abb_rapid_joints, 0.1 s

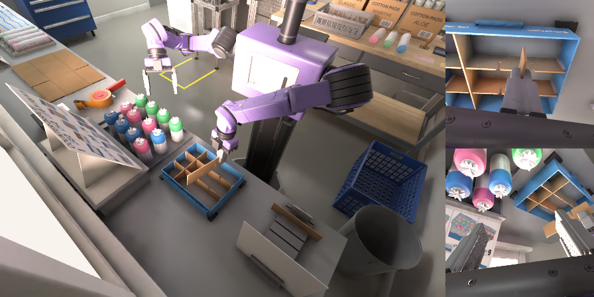R joints 148 117 56 137 -48 -109 19, 374 -334 277, 37 37 -85, -71 70 0, 94. L joints 123 7 53 111 -57 -60 94, 404 -12 133, 13 -1 -99, 20 98 1, 2. Torso joints 775. Base. Camera 829 268 808, -53 -35 -77, -59 81 5
T_ROB_R: MoveAbsJ [147.6,117.3,55.7,136.9,-47.6,-109.1,19.0], vmax, fine, tool0;
T_ROB_R: g_MoveTo 94.0;
T_ROB_L: MoveAbsJ [123.0,7.2,53.3,111.2,-57.4,-60.0,94.5], vmax, fine, tool0;
T_ROB_L: g_MoveTo 1.8;
Set_torso [775.4];
Set_base [0.0,0.0,0.0];

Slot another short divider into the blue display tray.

T_ROB_R: MoveAbsJ [147.7,117.2,55.7,136.9,-47.6,-109.0,19.1], vmax, fine, tool0;
T_ROB_L: MoveAbsJ [122.8,0.0,54.0,106.4,-55.3,-59.0,103.0], vmax, fine, tool0;
T_ROB_L: g_MoveTo 0.0;
